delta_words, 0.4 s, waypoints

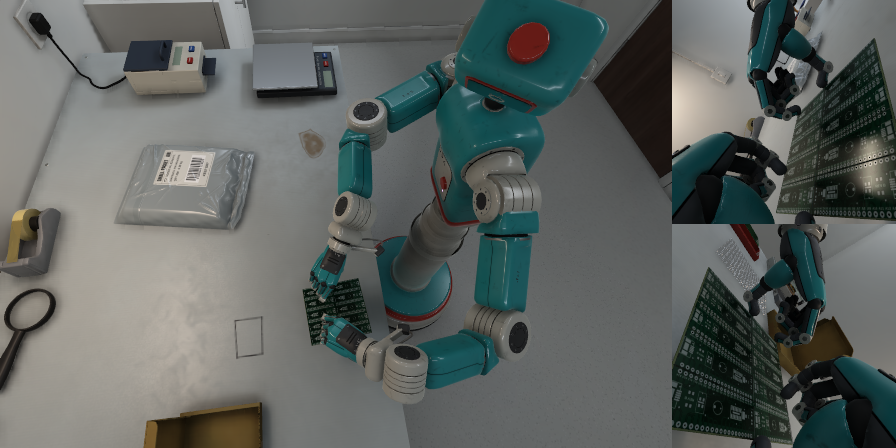R 5 615 186, -22 94 -26, -34 -32 -88, 19, tips 10 9 73, 11 46 73, 4 29 49, -6 27 44, -14 26 40. L 20 614 110, -32 94 12, 73 32 -60, 18, tips 9 -10 73, 11 -46 73, 4 -29 49, -6 -26 44, -14 -26 40. Camera 687, 4 88 47, 100 -4 0

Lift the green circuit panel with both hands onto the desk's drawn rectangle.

R left 26 up 1 away 11 cw 5 close 17t506518494i500500500m501500500r500500500l500500500 L left 30 down 1 away 13 ccw 1 close 16t508483494i500500500m499500500r500500500l500500499
